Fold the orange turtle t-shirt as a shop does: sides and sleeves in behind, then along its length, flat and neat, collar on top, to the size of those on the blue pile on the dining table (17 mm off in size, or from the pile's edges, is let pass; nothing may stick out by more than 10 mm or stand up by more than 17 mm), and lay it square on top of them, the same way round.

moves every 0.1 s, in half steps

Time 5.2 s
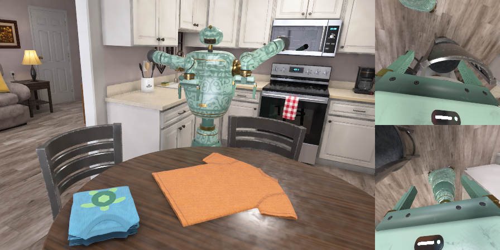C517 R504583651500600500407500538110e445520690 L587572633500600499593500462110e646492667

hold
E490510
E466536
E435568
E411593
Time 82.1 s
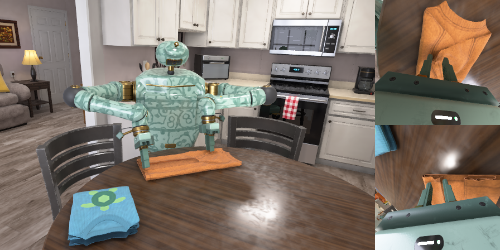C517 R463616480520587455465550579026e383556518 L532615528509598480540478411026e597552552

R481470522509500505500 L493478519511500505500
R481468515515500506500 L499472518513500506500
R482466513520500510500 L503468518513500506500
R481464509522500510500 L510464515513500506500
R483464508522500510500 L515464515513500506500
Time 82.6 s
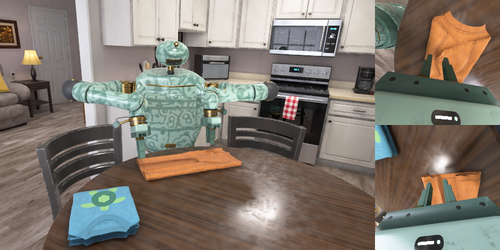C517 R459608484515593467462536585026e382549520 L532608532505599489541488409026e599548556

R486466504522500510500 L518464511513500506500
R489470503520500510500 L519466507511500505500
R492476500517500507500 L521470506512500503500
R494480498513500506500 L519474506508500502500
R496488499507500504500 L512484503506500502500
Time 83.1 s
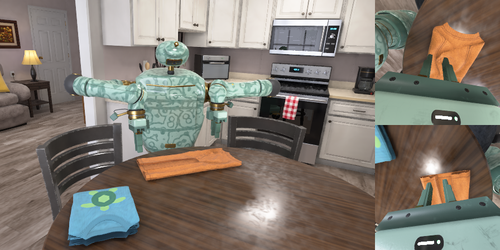C517 R456601484507598484460518590026e385543520 L537600534500600499541499409026e603545562

hold
hold
hold
hold
R502498501
R504498499 B500500498
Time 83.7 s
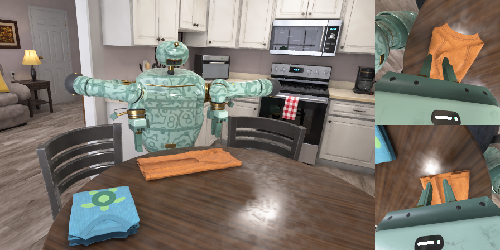C517 R456601484507598484460517590026e386543520 L538599534500600500541500409026e604545563

R509498498500498500500 B500500495
R515500500500496500500 B500500492
R521500498500494500500 B500500489
R528500497500494500500 B500500485
R532498496500494500500 B500500482
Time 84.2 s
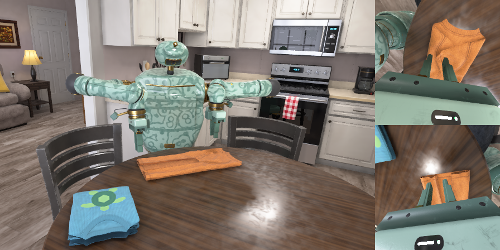C517 R456601484507599484459517590026e387542521 L535599532500600500538500407026e602545559

R536498497500492500500 B500500480
R540498497498490500500 B500500479
R542500495498490500500 B500500478
R542500494500492498500 B500500477
R543498496500492498500 B500500477
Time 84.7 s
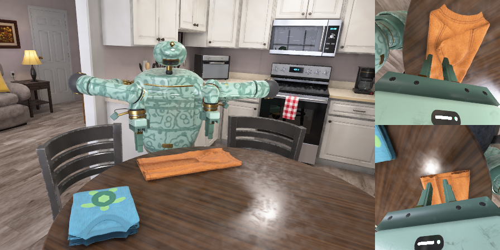C517 R456601484507599484460517590026e388542524 L528599528500600500531500405026e597545549

R543498497500490500500 B500500477
R541498496500490500500 B500500478
R537500497500492500500 B500500480
R531500498498494500500 B500500482
R526500497498494500500 B500500485
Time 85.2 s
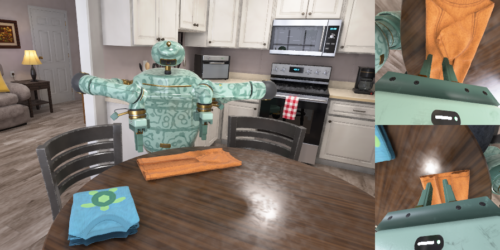C517 R456601484507599484460517590026e390542527 L521599524500600500523500403026e592545540

R522498498 B500500488
R518498499500496500500 B500500491
R510498499 B500500494
R504500500
hold
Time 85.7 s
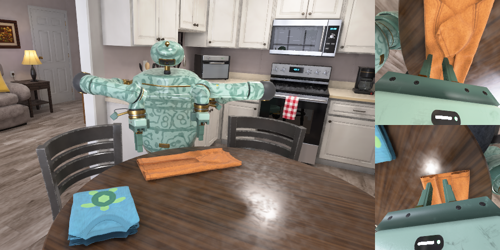C517 R456601484507598484460517590026e390542529 L519599523500600500520500402026e589545537

hold
hold
R498500506500494500500 L493500488500506500500
R497500512502486502500 L488500471500512500500
R495500516502482504500 L482500461500516500500
R495500518502480504500 L481500459500518500500
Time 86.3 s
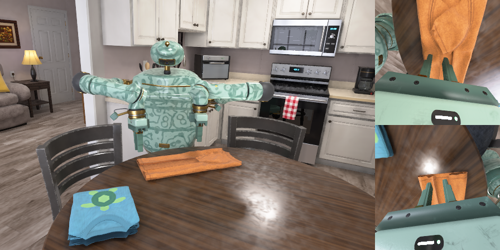C517 R456601485507599485454516587026e390542529 L517599519500600501515501401026e587545534

R495500520504476502500 L479500457500520500500
R495500520504474502500 L477500452498522500503
R493502520504474504500 L475502448498524502500
R493504520504472504503 L473502448498524502500
R495504522504470504500 L471502446500526500500
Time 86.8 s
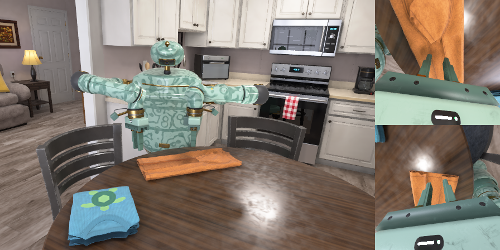C517 R454602490507599490433512573029e388541530 L511600505500600500493500400029e579548527

R495504522504468506500 L467502446500528500500
R495504522504468506500 L467504448498528500500
R495506522504466504500 L469506448498530502500
R497506520504466504500 L467506450498530502500
R497508518506464506503 L467506452498532500503
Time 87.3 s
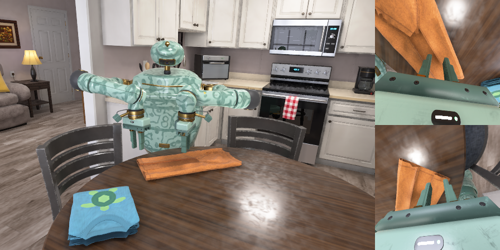C517 R453603496504600495414507550029e387540531 L502601491500600501467501405029e568552520

R497508518506464506500 L467506454498532500500
R499508518504464504500 L467506458500532500500
R501508516504464504500 L464508462500532498500
R501508514504464504500 L462510464500532498500
R503510512502464502500 L460514467500530498500
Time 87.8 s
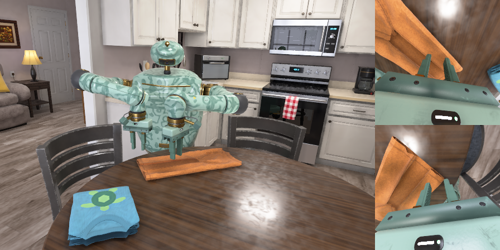C517 R453606500501600500402501520032e388539530 L493603479502600501441502419032e554556515

R503512510500466498500 L460514471500530498503
R503512510500468496500 L457514475500530498500
R503514510500468496503 L457516477502528498500
R503514510500468496500 L457518481502526500500
R503514508500470496500 L459518485500526500500
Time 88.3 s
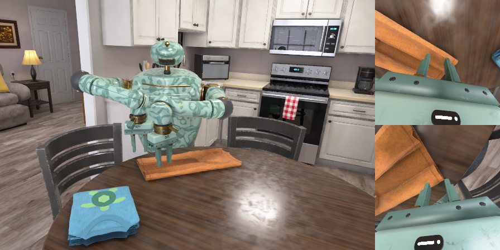C517 R454609502503600500401503489035e387541530 L482608473504600503423505437035e539561513

R504514506500472496500 L461516487500524498500
R504514506500474498500 L463514490500522498500
R504514506500476498500 L466514492500520500500
R504512506500478498500 L470514494500520500500
R504510504500482498500 L472512494500516500500
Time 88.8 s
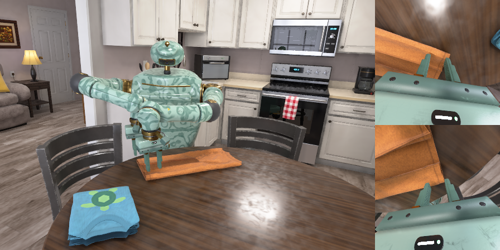C517 R455613503505600502406506467035e387543530 L473612470506600503412507454035e526564514

R502508504500484498500 L474510496500514500500
L484506499
L496502502498504500500
R500500500500500500500
hold
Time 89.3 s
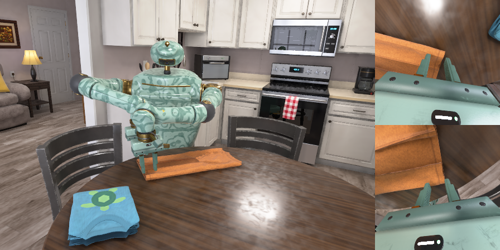C517 R455614504506600502409507460035e387544530 L470614469506600503409507460035e522566514

hold
R498504502 L498504502
R498510500 L500510502
R498516500 L500516502
R498520500 L500518502
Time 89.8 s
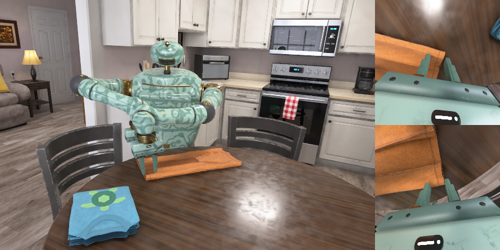C517 R454617503506600502409507460035e387545529 L470616469506600503409507460035e522567514

R498522500 L498520502
R498520498 L498518502
R498516498 L498516502
R498514500 L500512502
hold
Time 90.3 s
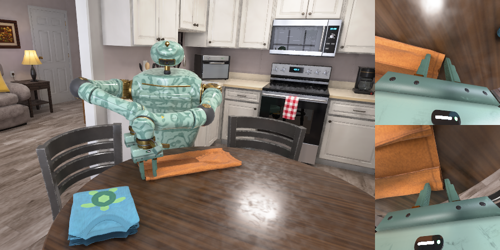C517 R454622503506600502409507460035e387548529 L469621469506600503409507460035e521570515

hold
hold
R500502500 L500502500
R500504500 L500504500
R500504502 L500504502
hold
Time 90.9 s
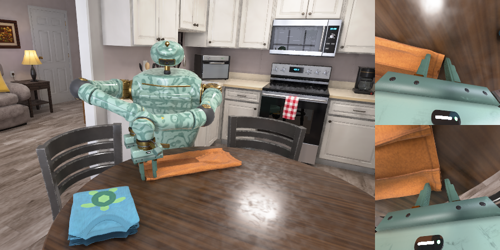C517 R454623503506600502409507460035e386549529 L469621470506600503409507460035e521570515

hold
hold
R500502500 L500502500
R500504500 L500504500
hold
hold
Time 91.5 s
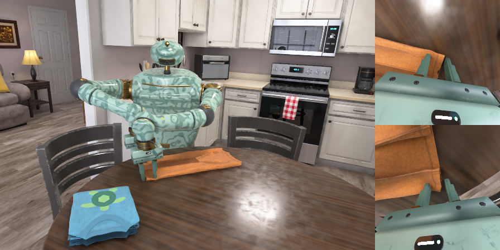C517 R454623503506600502409507460035e386549529 L469622469506600502409507460035e521570515

R500502502500500500495 L500502502500500500495
hold
hold
R500504500500500500497
hold
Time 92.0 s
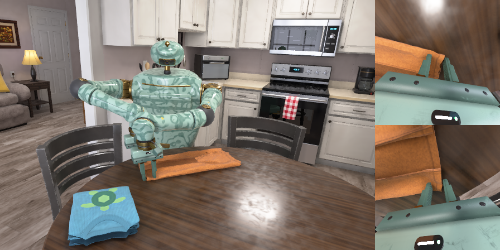C517 R454623503507600502409507460028e386549529 L469622470506600502409507460030e521570515

hold
R498502500500500502497 L500502500500498500495
hold
L500500500500500500500
hold
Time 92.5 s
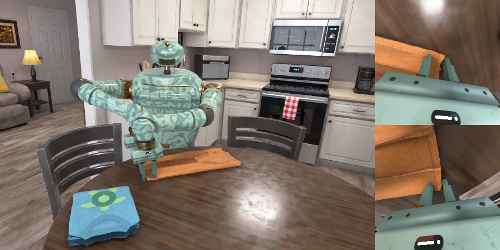C517 R454623503506600502409507460025e386549529 L470622470507600503409507460027e521570515

hold
hold
R500504500500500500495 L500502500500500500495
hold
hold
hold
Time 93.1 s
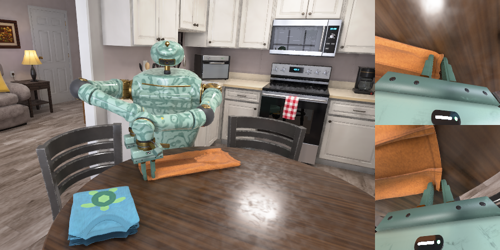C517 R454623503507600502409507460020e386549529 L470622470507600503409507460021e521570515

R498504500500500502495 L500502500500500500495
hold
R498504500500500500497 L500502500500500502497
hold
L498502500500500500500
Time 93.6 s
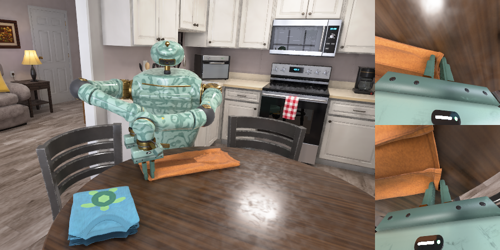C517 R454623503507600502409507460014e386549529 L470622470506600503409507460014e521570515

hold
R498504500500500502496 L500502500500500500496
hold
R498504500500500502497 L500504500500500500497
hold
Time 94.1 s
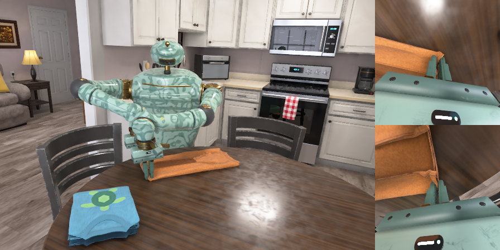C517 R454623503506600502409507460007e386549529 L470622470506600503409507460008e521570515

R498504502502500500497 L500504500500500500497
hold
hold
hold
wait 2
R502494502500500502500 L502494502
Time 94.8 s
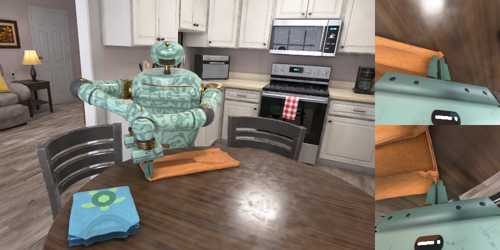C517 R454623503507600503409507460003e386549529 L470622470507600503409507460004e521570515

R506484504 L506484502500500502500
R510476505500500502500 L510474505500500502505
R512470507498500502500 L512468507500500502500
R514468507498500502500 L514466507498500502500
R517468509498500502500 L516468507
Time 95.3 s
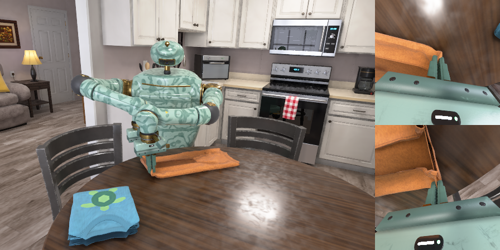C517 R456616504505600501409505460003e388545529 L472615471505600501409505460004e526567514

R521466509500500504500 L521468509500500502500
R523466512500500504500 L525466512500500504500
R529464512500500504500 L529462512
R533464514 L533464512500500504500
R535464516498500504500 L535464514
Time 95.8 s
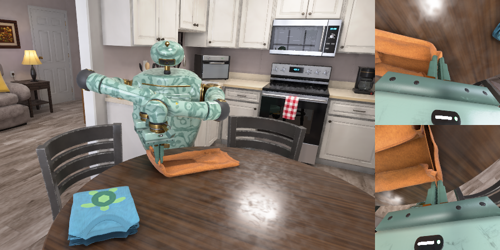C517 R464607507502600501409502460003e395539528 L480606474501600501409501459004e537563513

R537466516 L537466516500500502500
R539466517498500502500 L539466517498500502500
R539466517 L541466517
R541466519500500502500 L541466517
R543466521 L543466517
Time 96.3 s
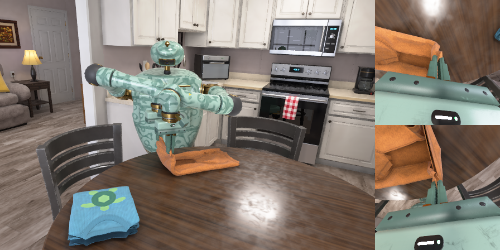C517 R474598511500600500408500460003e404533528 L490597478500600499409500460004e549558514

R543470521 L545468519
R545472519 L545470519
R545476521 L545474519
R545478521 L547478519
R545482519 L545484519
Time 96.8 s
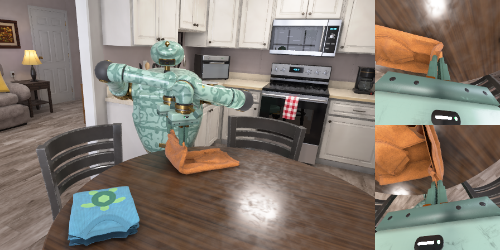C517 R486591516500600500408500460003e415529529 L502590483500600499409500460004e561553518

R543486519 L543486519
R541490519 L541488517
R541490519 L541488517
R539492517 L539492517
R537492516 L537492516
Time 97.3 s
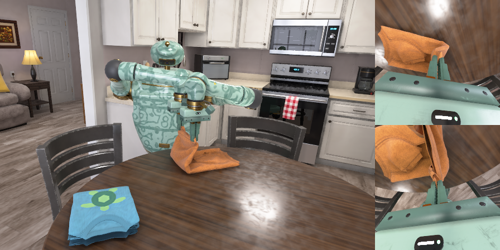C517 R497589520500600500408500460003e425528530 L512588487500600500409500460004e571551522

R533494514 L533494514
R531496514 L531494512
R527498512 L529496512
R523498512 L523498510
R514498507 L514500507
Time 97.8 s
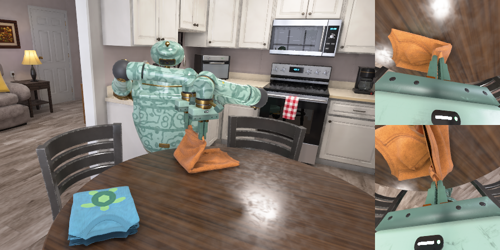C517 R504588523500600500408500460003e433528532 L519587490500600500409500460004e578551527

hold
hold
hold
R500500502
hold
L498498500
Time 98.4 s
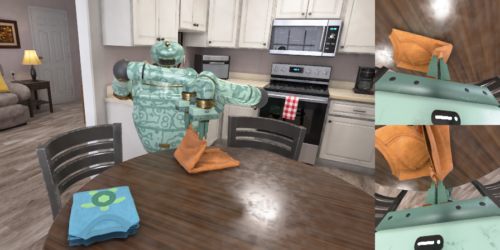C517 R504588523500600500408500460003e433528532 L520587490500600500409500460004e579551527

R496500500 L496498500 B500500501
R494500500500502500500 L494498500500502500500 B500500503
R494498500 L492500497 B500500505
R492498499500502500500 L490500497500502500500 B500500506
R490498497500502500500 L486498497500502500500 B500500508
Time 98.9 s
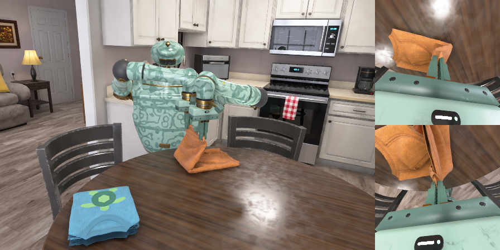C517 R504588523500600500408500460003e433528531 L520587490500600500409500460004e578551527

R488500497500504500500 L482498495500504500500 B500500509
R486500499500504500500 L480498494500506500500 B500500511
R484500497500506500500 L478500494 B500500512
R482498496500506500500 L477500494498504502500 B500500513
R480498496500506500500 L475500493498506502500 B500500515
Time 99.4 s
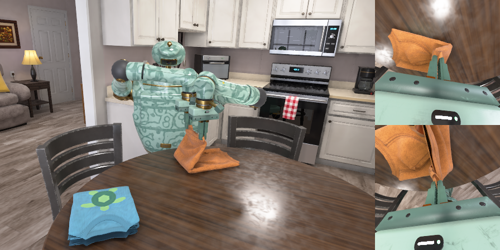C517 R504588523500600500408500460003e433528528 L520587490500600500409500459004e578551528

R478498495500506500500 L471498493500508500500 B500500516
R476500495500506502500 L469498492500508500500 B500500517
R475500494500508502500 L467498489500508500500 B500500518
R475498494500508500500 L467498489500508500500 B500500520
R475498494500508500500 L465500490500508500500 B500500521
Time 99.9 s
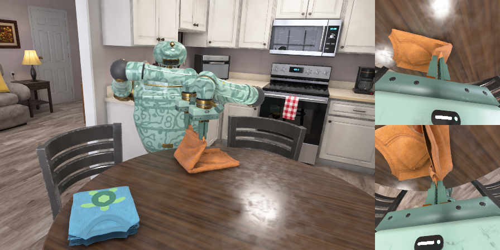C517 R504588523500600500408500460003e432527525 L520587490500600500408500460004e576551531

R473498493500508500500 L461500489498508500500 B500500522
R471500494500510500500 L460500488498508500500 B500500523
R469500493500510500500 L459498489500508500500 B500500523
R469500493500510502500 L458498488500510502500e463506481 B500500523
R469498492500508502500 L458498487500510502500e462510480 B500500524
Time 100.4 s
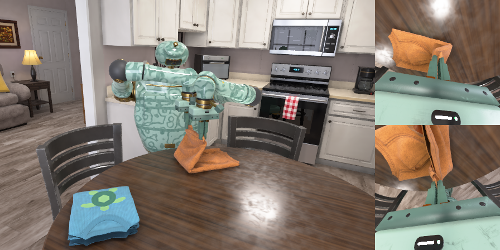C517 R504588523500600500408500460003e433527519 L520587490500600500408500460004e574551534

R469498492500510500500 L456500488500510500500 B500500525
R467498492500510500500 L456500487498510499500 B500500525
R467498492500510500500 L454498488498510499500 B500500526
R466498493500510500500 L456498488500510500500 B500500526
R467500493500510500500 L456498487500510500500 B500500526
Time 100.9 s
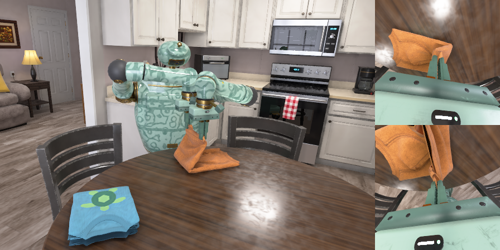C517 R504588523500600500408500460003e433527514 L520587490500600500409500460004e570552538

R467500492499510502500 L454500487500510500500 B500500525
R467500491501510503500e469508492 L454500486497510501500 B500500525
R468498493502510501500 L455498488497510501500 B500500525
R468498493500510500500 L457498488500510500500 B500500526
R468498492500510500500 L457498487500510500500 B500500525
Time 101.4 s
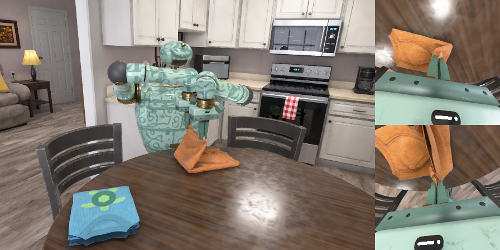C517 R504588523500600500409500459003e435528508 L520587490500600500409500459004e566552542

R469498492500510500500 L457498488500510500500 B500500524
R470500494500510500500 L459500488498510499500 B500500523
R470500493499508502500 L461500488498508499500 B500500523
R472500494499508502500 L463500489499508502500 B500500522
R473498494500508500500 L465498489499508502500 B500500521
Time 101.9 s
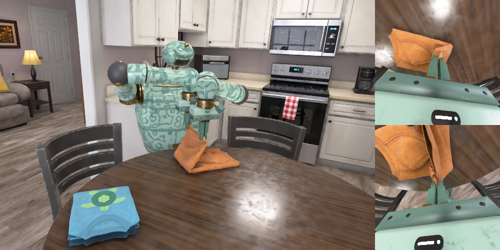C517 R504588523500600500409500459003e436528504 L520587490500600500409500459004e562552546

R475498495500508500500 L464498490500508500500 B500500520
R475498494500508500500 L466498491500508500500 B500500519
R477500495500506500500 L469498492498506499500 B500500517
R479500496500506500500 L472500491498506499500 B500500516
R481498497500506500500 L474500492500506500500 B500500515
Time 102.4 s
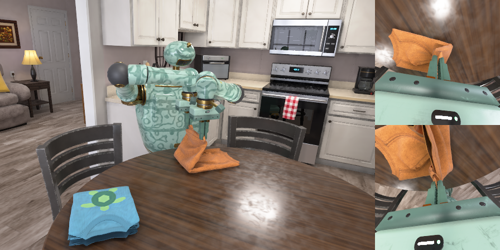C517 R504588523500600500409500459003e437529500 L520587490500600500409500459004e558552549

R482498495500506500500 L474498492500506500500 B500500515
R483498496500504500500 L477498494500506500500 B500500513
R485500497499504502500 L482498494 B500500511
R487498498499504502500 L484498495500504500500 B500500510
R490498497500504500500 L485498496 B500500508
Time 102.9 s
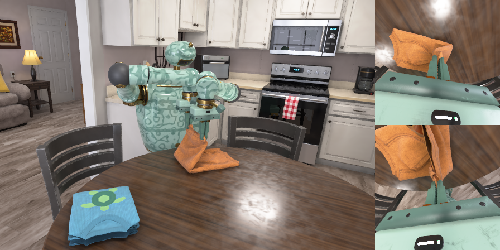C517 R505588523500600499409500459003e438529498 L521587490500600500409500459004e554551551

R491498498 L487500498 B500500507
R493500500500502500500 L490500497499502502500 B500500505
B500500504
L497498500
R499498502
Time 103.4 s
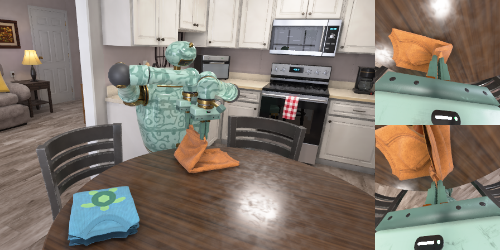C517 R505588523500600500409500459003e439529497 L521587490499600500409499459004e553552552

hold
hold
hold
hold
R508502503499500502500 L508500503499500502500
R517504508 L517504508
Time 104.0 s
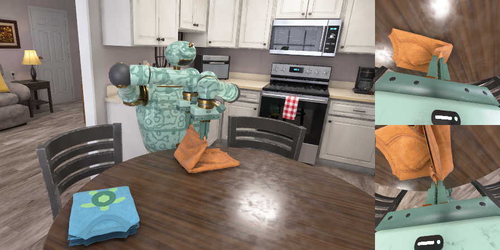C517 R506588524499600499409499459003e439529497 L522587490499600499409499459004e554552552

R524506511499500504500 L524506511499500504500
R526506513499500504500 L526508513499500504500
R527508514496500505500 L527508511498500506500
R529510515496500505500 L529510512
R532512515498498506500 L532512515498500506500
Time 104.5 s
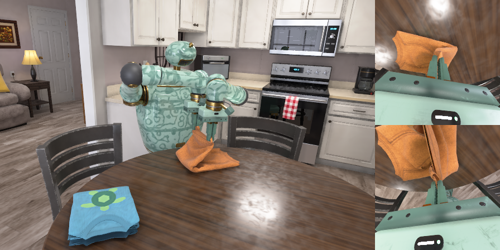C517 R513591527495600497409494459003e450528499 L529590493495600498409495459004e564555555

R532514515498498506500 L532514515498500506500
R533516516498500506500 L532516515498500506500
R535518517496500505500 L532518515498500506500
R535520517497500508500 L533520513495500509500
R533524516495500509500 L535522514494500511500
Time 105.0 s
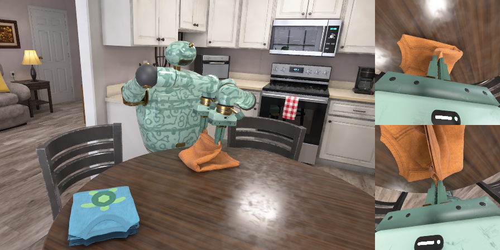C517 R522595531488599495410487459003e463529503 L537595497488599495410487459004e576562559

R533526516494500511500 L532524515494498511500
R532528515494500511500 L532528515495500509500
R532528515494500511500 L530530513497500510500
R530530513495500509500 L529530512496500512500
R529532515495500509500 L527530511494500511500
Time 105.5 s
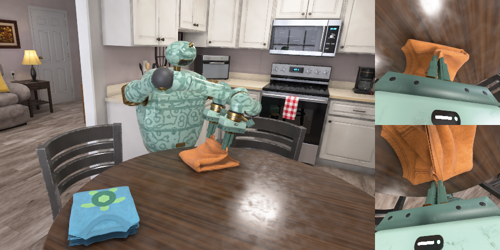C517 R531603534478597490412476460003e478532510 L546602500479597490412476460004e585572566

R527530514495500509500 L526530513494500511500
R524528511494498511500 L523530513496500512500
R523528510494498511500 L521528512496500512500
R520528510494500511500 L518526509494500511500
R518526509494500511500 L517526508494500511500
